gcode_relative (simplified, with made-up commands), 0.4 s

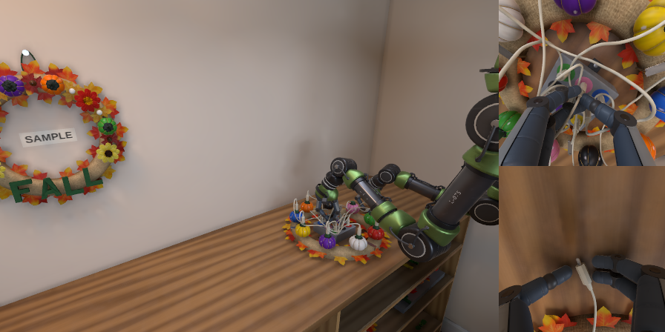R 573 -138 -1, 4 0 -100, -100 0 -4, 25, tips 0 -21 129, 12 21 130, -12 21 130. L 555 175 78, -9 -10 -99, 87 48 -12, 0, tips 0 5 144, 12 -9 146, -12 1 143. Base. Camera -62 972 630, 79 -53 -31, -56 -83 -3

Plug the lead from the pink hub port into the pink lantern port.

T1 G91 G1 X0.0 Y0.0 Z1.2 A2.1 B0.1 C0.0 S20.7
T1 M100 (thumb) 0.0 5.6 -0.1
T1 M100 (index) 0.0 -4.1 0.9
T1 M100 (middle) 0.0 -3.9 0.1
T2 G91 G1 X0.8 Y0.0 Z0.2
T2 M100 (thumb) 0.0 2.9 2.0
T2 M100 (index) 0.0 -3.0 1.8
T2 M100 (middle) 0.0 -2.8 1.7
